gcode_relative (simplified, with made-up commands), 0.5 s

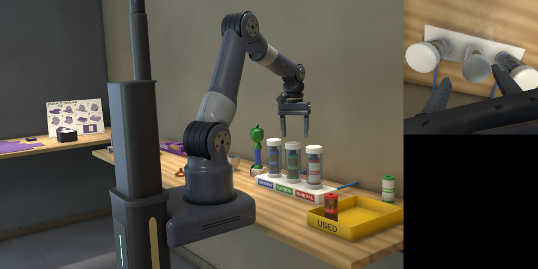R 521 122 226, 1 0 -100, -52 86 0, 72. Base. Camera -588 -1045 503, 51 84 -16, 85 -52 -5

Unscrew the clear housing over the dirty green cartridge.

G91 G1 X-0.5 Y9.3 Z-0.8 A-0.1 B0.1 C-0.3 S71.9
